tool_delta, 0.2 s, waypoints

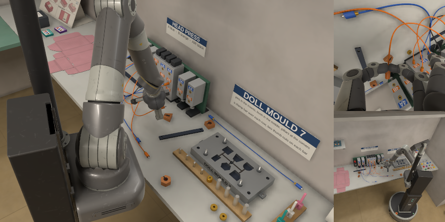R 16 982 1137, 11 89 44, -26 -40 88, 0, tips 0 -14 158, 30 106 170, 0 7 160, -30 105 171. Base. Camera 1107, 4 66 75, 100 -6 0

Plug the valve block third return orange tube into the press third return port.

R480542530491508486500t500516490i500499501m500476483r500499500 B500500500
